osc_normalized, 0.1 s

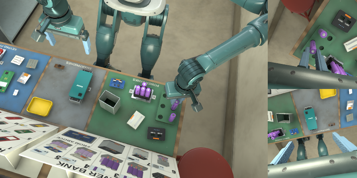R 406 -94 252, 0 0 -100, 0 -100 0, 110. L 422 294 82, 0 1 -100, 38 -92 -1, 17. Base. Camera 774 196 815, -44 -8 -90, -26 97 4

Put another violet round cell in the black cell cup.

[0.000, 0.000, 0.000, 0.000, 0.000, 0.000, -1.00, -0.003, -0.007, 0.118, 0.000, 0.000, 0.000, 0.83, 0.000, 0.000, 0.000]
